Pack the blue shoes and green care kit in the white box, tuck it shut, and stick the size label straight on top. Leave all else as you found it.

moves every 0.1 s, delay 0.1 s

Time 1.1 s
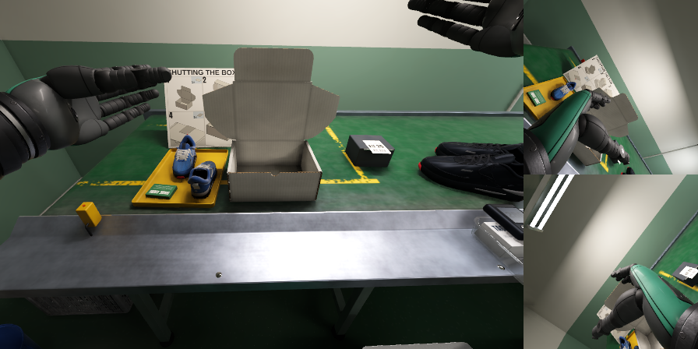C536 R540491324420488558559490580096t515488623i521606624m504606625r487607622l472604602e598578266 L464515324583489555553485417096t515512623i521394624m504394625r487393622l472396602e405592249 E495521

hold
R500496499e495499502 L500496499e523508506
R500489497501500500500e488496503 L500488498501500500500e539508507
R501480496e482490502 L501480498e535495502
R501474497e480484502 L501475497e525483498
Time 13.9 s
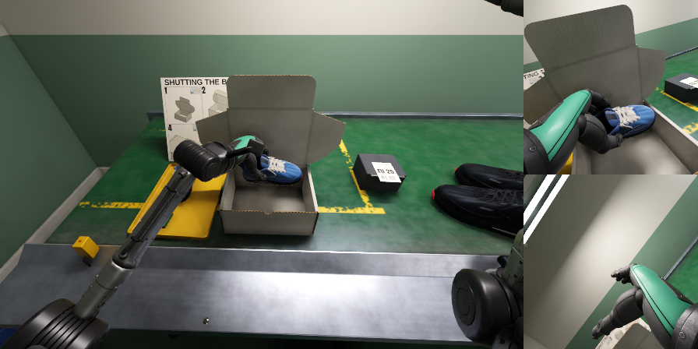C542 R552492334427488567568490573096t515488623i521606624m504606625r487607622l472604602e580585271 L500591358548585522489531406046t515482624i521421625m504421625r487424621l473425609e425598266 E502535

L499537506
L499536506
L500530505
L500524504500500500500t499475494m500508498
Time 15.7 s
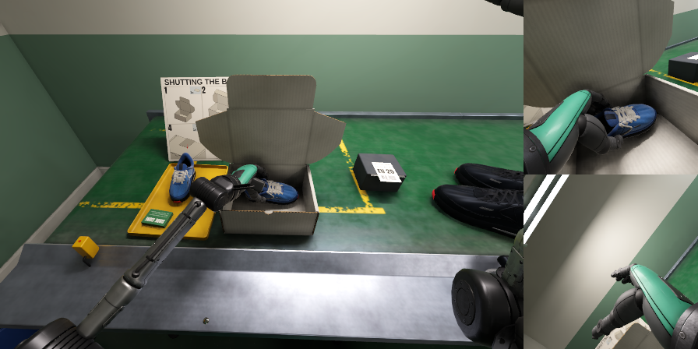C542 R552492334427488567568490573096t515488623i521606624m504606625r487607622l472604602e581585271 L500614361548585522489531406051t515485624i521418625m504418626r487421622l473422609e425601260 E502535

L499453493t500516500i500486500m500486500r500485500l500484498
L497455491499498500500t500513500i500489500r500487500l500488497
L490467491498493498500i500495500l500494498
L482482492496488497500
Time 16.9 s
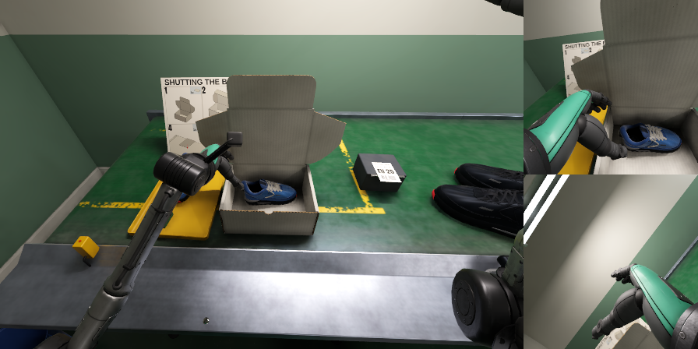C542 R552492334427488567568490573096t515488623i521606624m504606625r487607622l472604602e580585271 L477593357543583535543515411085t515503624i521403626m504403626r487403622l472403606e428603257 E502535

L475501506496482496500
L475501507496481496500e507499506
L475501508495481496500e497495511
L474501509495482496500e495493514
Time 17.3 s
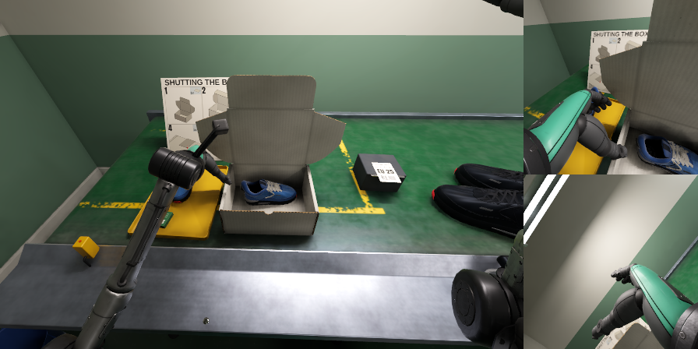C542 R552492334427488567568490573096t515488623i521606624m504606625r487607622l472604602e581585271 L468593359539583540564507423085t515503624i521403626m504403626r487403622l473404606e430604257 E502535

L474500511495482496500e501493513
L474500512496481496500e505494514
L475500513496481496500e498490517
L475502514495482496500e496488519
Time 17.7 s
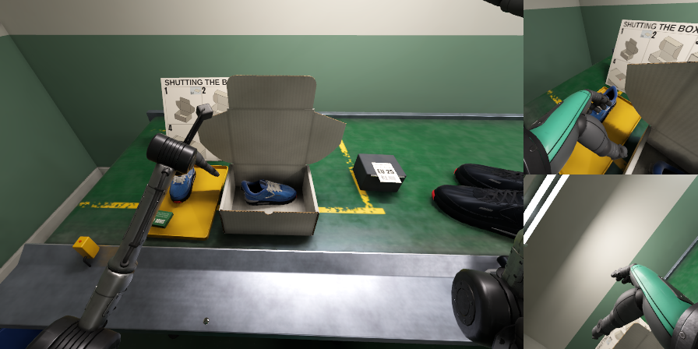C542 R552492334427488567568490573096t515488623i521606624m504606625r487607622l472604602e581585271 L455594365532583545584496446085t515503624i521403626m504403626r487403622l473404606e430600265 E502535

L474500516495482496500e502488519
L474501517495481496500e506488520
L476501518496481496500e500483522
L475500520496481496500e498480523
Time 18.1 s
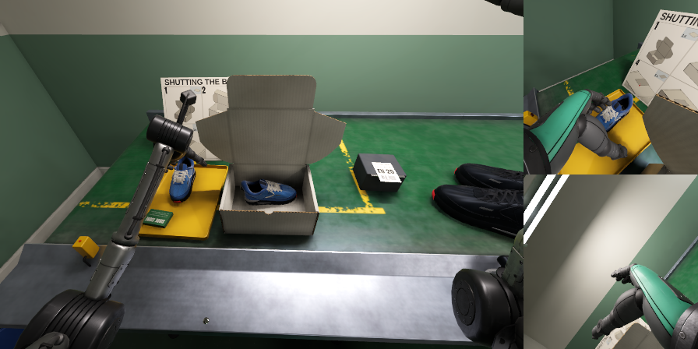C542 R552492334427488567568490573096t515488623i521606624m504606625r487607622l472604602e581585271 L446594371526585546594488468085t515503624i521403626m504403626r487403622l473404606e431595272 E502535

L474499521496482496500e503479524
L476500520496483496500
L485500513497489498500
L495500504499496499500
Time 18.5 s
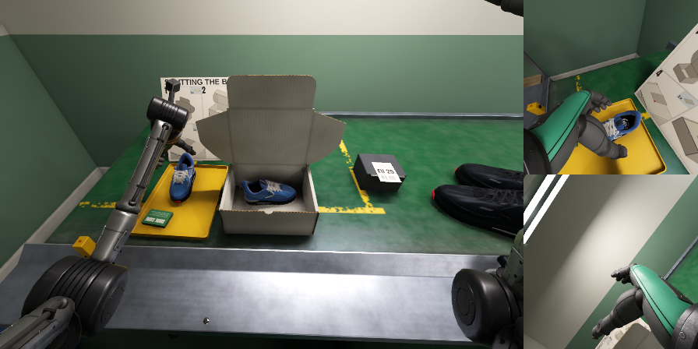C542 R552492334427488567568490573096t515488623i521606624m504606625r487607622l472604602e581585271 L435594380519586547598480496085t515503624i521403626m504403626r487403622l473404606e432587281 E502535

hold
hold
L501519502t500498500i500502500m500502500r500502500l499500500e495504495
L502539505501502500500t500495501i500501500m500501500r500505500l500503501e495508491
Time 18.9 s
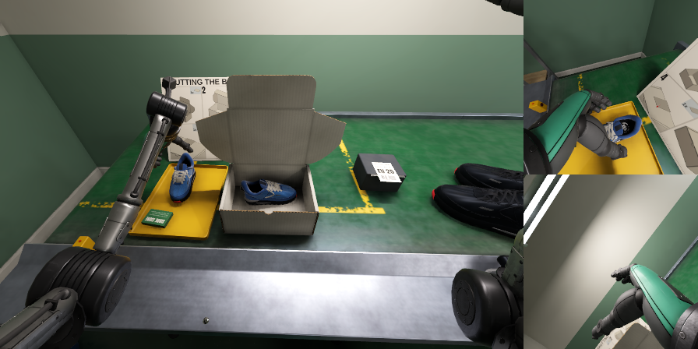C542 R552492334427488567568490573096t515488623i521606624m504606625r487607622l472604602e581585271 L434595381519587546598479499085t515503624i521403626m504403626r487403622l473404606e432585283 E502535

L501545506t501486501i500505501m500503500
L501538506t500495500i500503500m500504500l500503501
L502530505i500508500m500505500r500504500l499502501e499502498
L502521504t500499499i500507499m500505500r500504500e494498501
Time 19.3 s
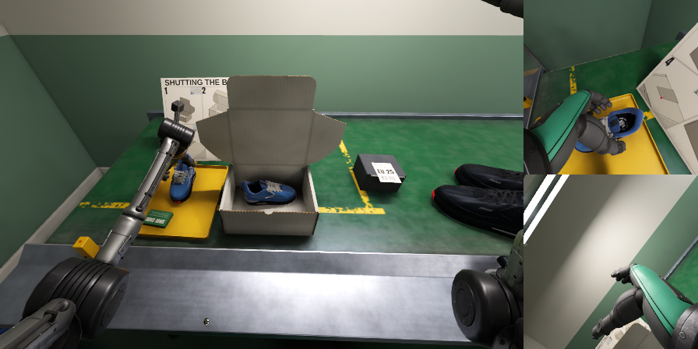C542 R552493334427488567568490573096t515488623i521606624m504606625r487607622l472604602e581585271 L434611384519586547598479498072t515493625i521407626m504406626r487408622l473410609e432589279 E502535

L500511502i500502500m500505500r500504500e494498501
Lm500501500r500503500
Lt500491500i500503500m500503500l500499500
L500499500t500487500i500508500m500504500
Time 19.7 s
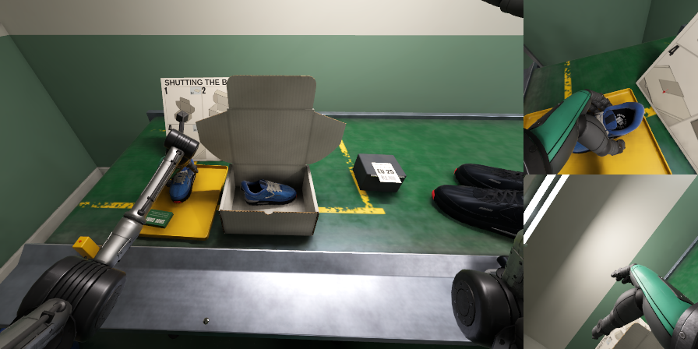C542 R552493334427488567568490573096t515488623i521606624m504606625r487607622l472604602e581585271 L435617385519586547598480498066t515492624i521411626m504411626r487412622l472411609e430588280 E502535

Lt500485499i500509499m500505499r500505500
L500499500t501480497i500513499m500509499r500508500
L500498500499500500500t501478495i500513498m500509498r500509500
L500497500m500508499r501503499
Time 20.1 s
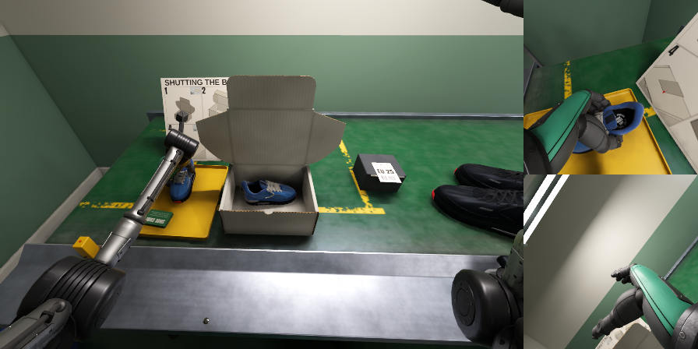C542 R552493334427488567568490573096t515488623i521606624m504606625r487607622l472604602e581585271 L435617385519586547598480498049t516482624i521419625m504417625r487415622l472411609e430588280 E502535

L500497500t501476494i500515498m501509499r501503499
L500497500
L500494500
L500476500t500477494
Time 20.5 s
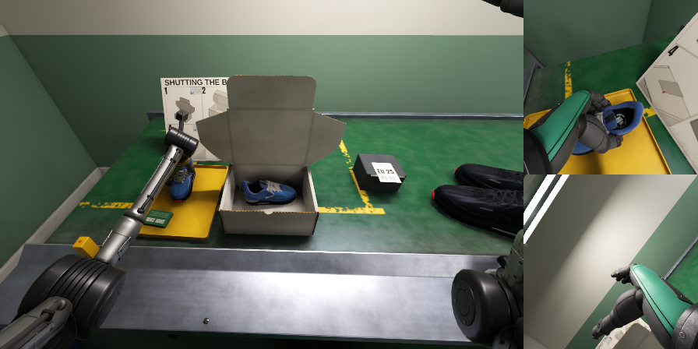C542 R552493334427488567568490573096t515488623i521606624m504606625r487607622l472604602e581585271 L435617385519587546598479498048t516481624i521420625m504418625r488416622l472411609e430588280 E502535

L500458499
L502455495500503500500
L504462491500507500500
L506473484500511500500
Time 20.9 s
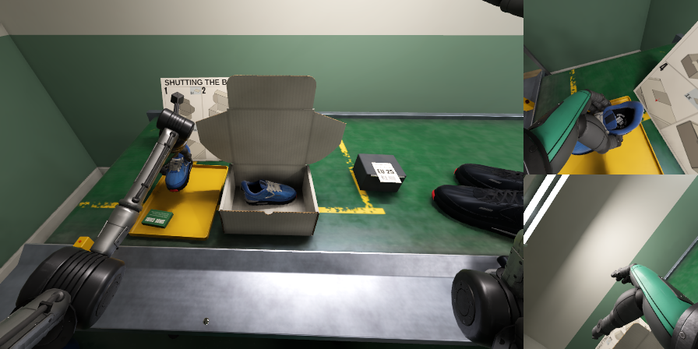C542 R552493334427488567568490573096t515488623i521606624m504606625r487607622l472604602e580585271 L435603384520586546598479496048t516481624i521420625m504418625r488416622l472411609e430585282 E502535

L508483478499515499500
L509489474499518499500e482511483
L510490473499519499500e481510482
L511491473499519500500
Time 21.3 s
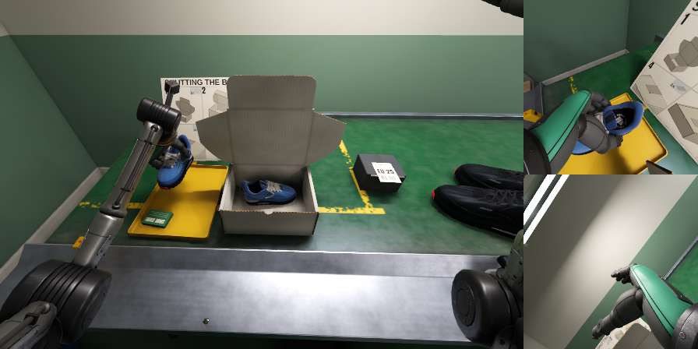C542 R552493334427488567568490573096t515488623i521606624m504606625r487607622l472604602e581585271 L438594375530586541595479476048t516481624i521420625m504418625r488416621l472411609e424588277 E502535

L511491473499518500500
L511491473499519499500
L511491473499519499500
L510491473499519499500
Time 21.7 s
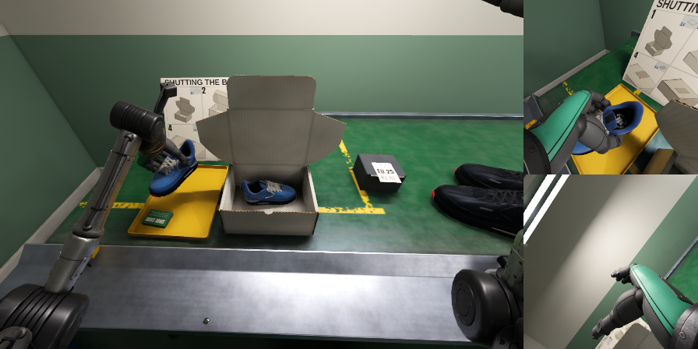C542 R552493334427488567568490573096t515488623i521606624m504606625r487607622l472604602e580585271 L443590363539587531585479451048t516481624i521420625m504418625r488416621l472411609e418592270 E502535

L511491474499519499500
L512491475499519499500
L514491476499518499500
L519492479499518499500
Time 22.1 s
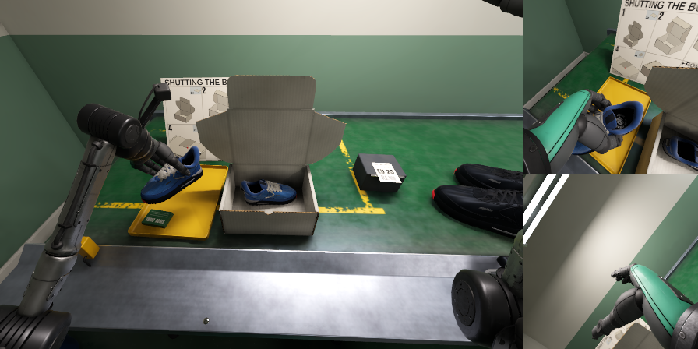C542 R552493334427488567568490573096t515488623i521606624m504606625r487607622l472604602e581585271 L448587351547587518568478430047t516481624i521420625m504418625r488416621l472411609e413594265 E502535

L525494484499518499500
L532496490499517499500
L539496495500517499500
L545497499500517499500e513496515
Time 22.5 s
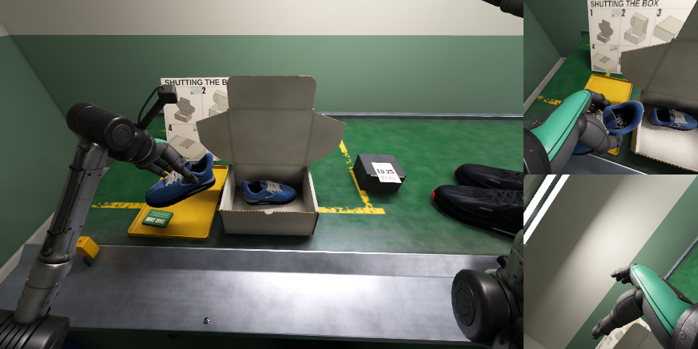C542 R552493334427488567568490573096t515488623i521606624m504606625r487607622l472604602e581585271 L459584343550586504547477415047t516481624i521420625m504418625r488416621l472411609e414594265 E502535

L549499502500516500500
L551500504500516500500
L552500505500516499500
L552499505500515499500
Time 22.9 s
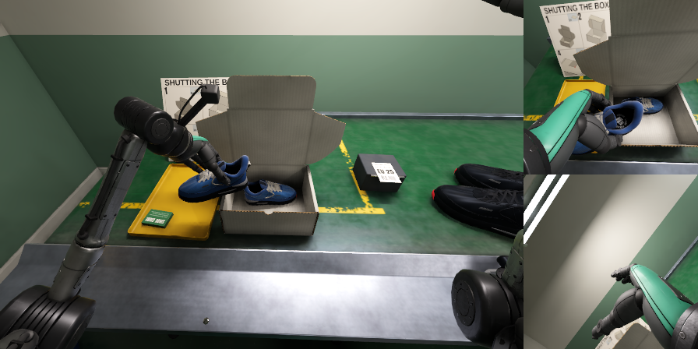C542 R552493334427488567568490573096t515488623i521606624m504606625r487607622l472604602e581585271 L479584343550586491524477406047t516481624i521420625m504418625r488416621l472411609e422593272 E502535

L553499504500515499500
L553499504500516499500e521486520
L549500504500515499500e511480522
L530500503500509500500e504485515
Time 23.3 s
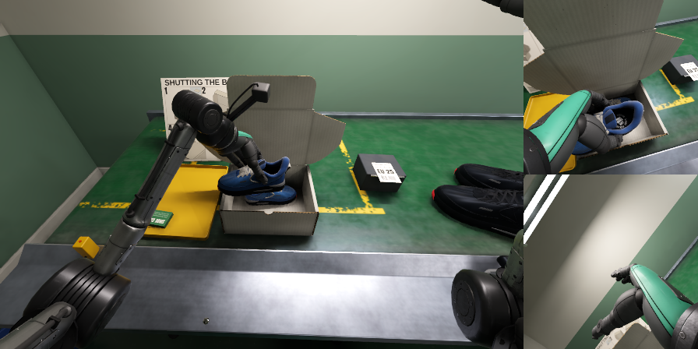C542 R552493334427488567568490573096t515488623i521606624m504606625r487607622l472604602e580585271 L502584344547586479501476403047t516481624i521420625m504418625r488416621l472411609e432588280 E502535

Le501495505
L500499500
L499499500500499499500
L500502500
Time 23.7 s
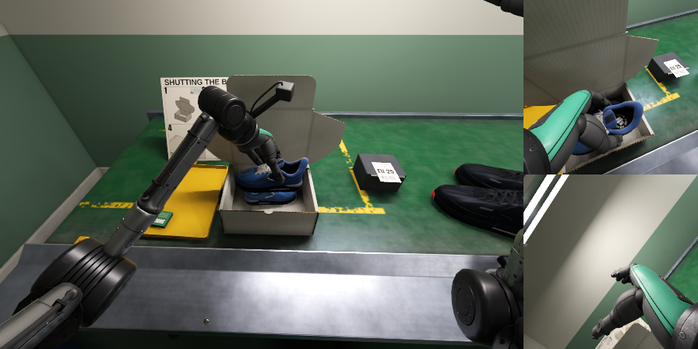C542 R552492334427488567568490573096t515488623i521606624m504606625r487607622l472604602e581585271 L510584344545586475493476403047t516481624i521420625m504418625r488416621l472411609e434584284 E502535

L501516500
L501530500
L501537499
L501537499
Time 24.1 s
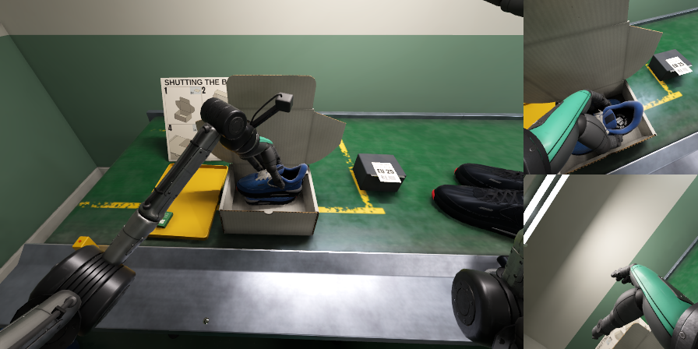C542 R552492334427488567568490573096t515488623i521606624m504606625r487607622l472604602e580585271 L510590345545586475494475403047t516481624i521420625m504418625r488416621l472411609e433587281 E502535

L502537499
L502536499
L501531499
L501524499
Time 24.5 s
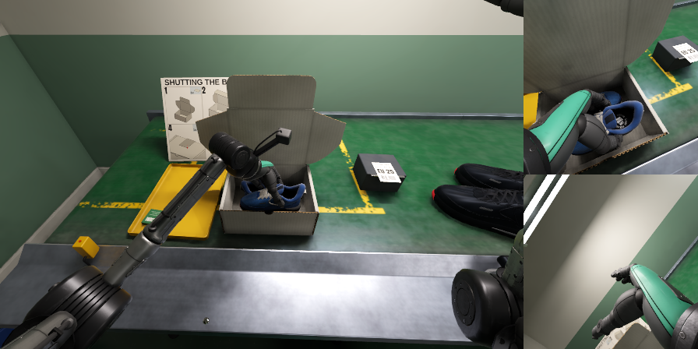C542 R552492334427488567568490573096t515488623i521606624m504606625r487607622l472604602e581585271 L511606345546585475494475403047t516481624i521420625m504418625r488416621l472411609e432592275 E502535

L501520499
L500517500
L500510500
L500503501500500500500
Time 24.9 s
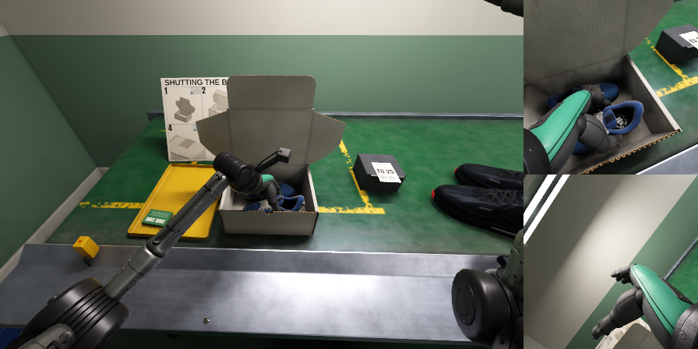C542 R552492334427488567568490573096t515488623i521606624m504606625r487607622l472604602e581585271 L511616345546585475494476403047t516481624i521420625m505418625r488416621l472411609e431595272 E502535

hold
hold
Lt500482497i500510499m499506499r500502500l500499500
L499501502t500494499i500503500m500502500r500501500l500499500
L499499502t500501500i500499500m500499500r500499500
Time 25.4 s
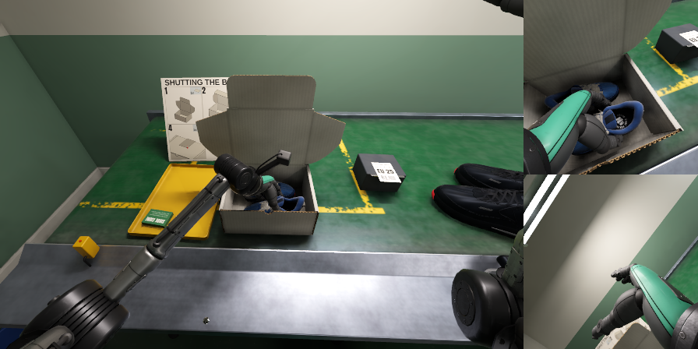C542 R552492334427488567568490573096t515488623i521606624m504606625r487607622l472604602e581585271 L512616345546586477494477403048t516482624i521420625m505418625r488416621l472411609e431595272 E502535

L499498502t500501500i500499500m500498500r500498500l500499500
L500496502t500501500i500498500m500498500r500498500l500498499
L500491502t500501500i500498500m500497500r500497500l500497499
L500477501t500507500i500494500m500494500r500494500l500495498
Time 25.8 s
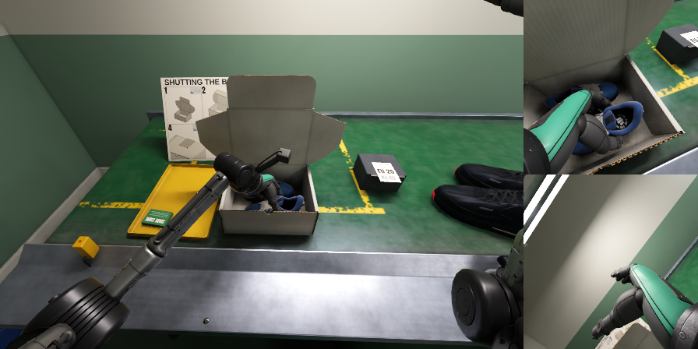C542 R552492334427488567568490573096t515488623i521606624m504606625r487607622l472604602e581585271 L511615345546586476494476403053t516484624i521418625m505416626r488414622l473410609e432595273 E502535

L500462501t500515500i500489500m500488499r500489499l500491496e500488514
L499453500t500517500r500490500
L493454498t500504500i500498500m499499500r500499500l499497499
L479465497501501500500t500501500i500499500m499502500r500501500l499497499
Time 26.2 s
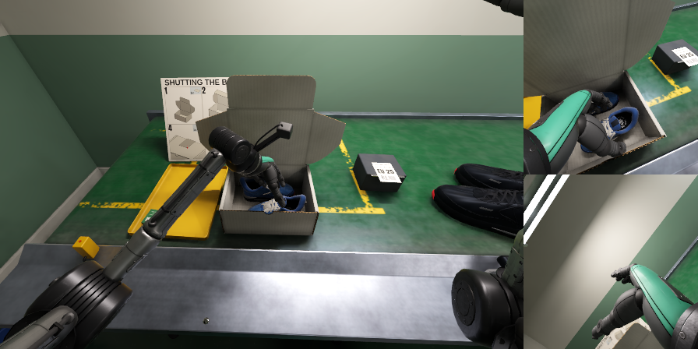C542 R552492334427488567568490573096t515488623i521606624m504606625r487607622l472604602e581585271 L511599345546586476494476403078t515499624i521408625m505405625r488403621l473403606e432591278 E502535

L463479498503502500500t500497500i500502500r500503500l499503502
L451491499504503500500t499497500i500502500r500503500l500505502
L446497499504503500500t500493500i500505500m500501500r500504500
L445501499504503500500t500498500i500501500l500501500
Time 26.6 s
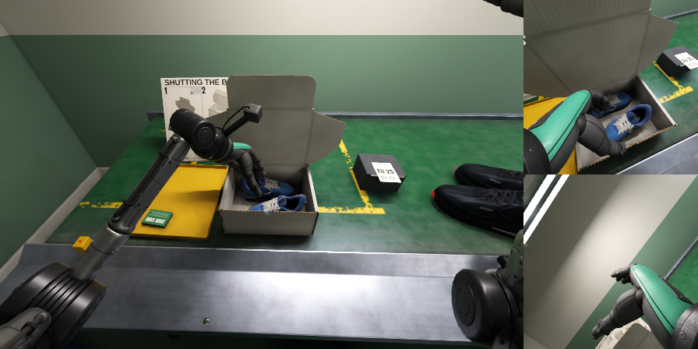C542 R552492334427488567568490573096t515488623i521606624m504606625r487607622l472604602e581585271 L494591345545587479491481402072t515496624i521410625m504408625r488408621l472407608e423589277 E502535

L446504499504503500500t500494500i500503500m500503500l500501501
L446506499503502500500t500503500i500499500
L446508499503502501500t500502500r500501500l501503501
L446511499504503501500m500501500l500501501
